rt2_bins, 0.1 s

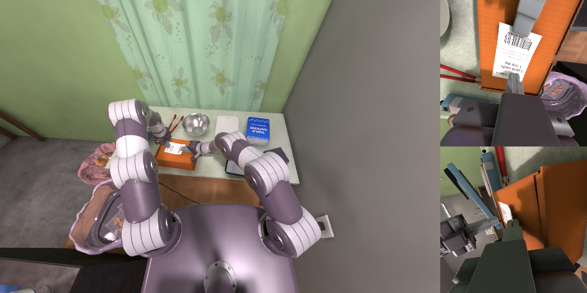R 514 221 823, 26 85 -46, -12 -44 -89, 1. L 527 319 845, 2 -1 -100, -99 16 -2, 0. Base. Head 0 55. Camera 14 2 1567, 57 0 -82, 0 -100 0

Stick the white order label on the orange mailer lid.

0 128 128 128 128 128 128 210 127 127 122 128 128 128 253 128 128 128 128 128
